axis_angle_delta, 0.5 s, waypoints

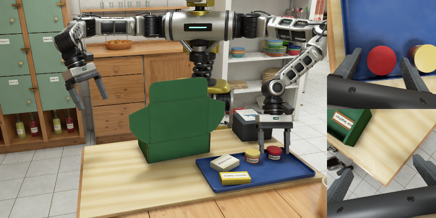R 527 -301 995, 10 39 -91, 97 -25 0, 110. L 449 301 824, 40 7 -91, 18 -98 0, 71. Base. Camera 1350 137 1302, -91 -22 -36, -22 97 -3

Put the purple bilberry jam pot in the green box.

right position: 0.0 0.0 0.0
left position: 0.0 0.0 1.7; gripper: 3.7
base: 0.0 0.0 0.0
